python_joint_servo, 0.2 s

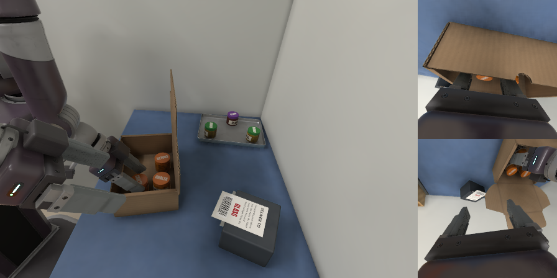R joints -8 15 3 124 -94 -28 62, 474 -25 240, 45 54 -72, -76 65 1, 84. L joints -27 19 39 117 60 -33 -6, 413 125 53, 53 26 -81, -46 89 -1, 59. Torso joints 645. Base. Camera 666 -186 497, -18 76 -62, 95 30 8
right.servo_j([-0.142, 0.255, 0.056, 2.167, -1.638, -0.488, 1.085])
right.gripper.move(0.084)
left.servo_j([-0.480, 0.336, 0.687, 2.035, 1.040, -0.584, -0.106])
left.gripper.move(0.059)
torso.move(0.645)
base.move(0.000, 0.000, 0.000)

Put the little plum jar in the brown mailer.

right.servo_j([-0.143, 0.254, 0.055, 2.168, -1.641, -0.487, 1.089])
left.servo_j([-0.468, 0.225, 0.591, 2.167, 1.132, -0.549, -0.227])
